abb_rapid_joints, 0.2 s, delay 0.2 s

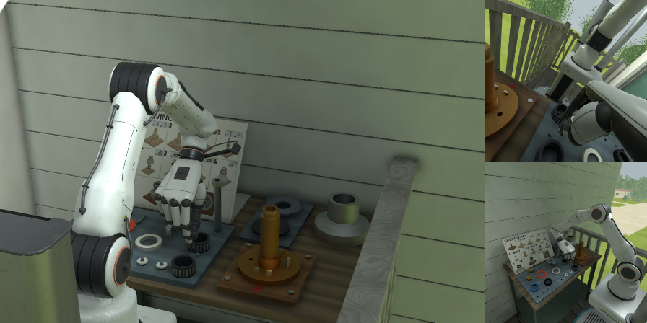R joints -3 37 90 -40 117 148, 501 -5 90, -8 -9 -99, -100 4 8, 0, tips 21 54 176, 23 80 178, 9 64 90, -14 60 80, -31 60 72. Torso joints 500. Base. Camera -803 -580 952, 86 29 -42, 32 -95 1
MoveAbsJ [-3.3,36.6,90.0,-40.0,117.0,148.0], vmax, fine, tool0;
g_MoveTo 0.0;
Set_thumb [20.7,53.8,176.1];
Set_index [22.7,79.8,178.0];
Set_middle [9.5,64.4,89.6];
Set_ring [-14.0,60.2,79.6];
Set_little [-31.1,59.7,72.4];
Set_torso [499.7];
Set_base [0.0,0.0,0.0];

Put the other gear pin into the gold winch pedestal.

MoveAbsJ [9.2,41.7,81.6,-45.9,120.9,142.3], vmax, fine, tool0;
Set_thumb [22.1,62.5,173.5];
Set_index [23.7,71.0,175.1];
Set_middle [9.4,63.7,89.7];
Set_ring [-14.2,60.5,79.2];
Set_little [-30.6,59.7,72.5];
Set_base [-0.1,0.0,0.0];
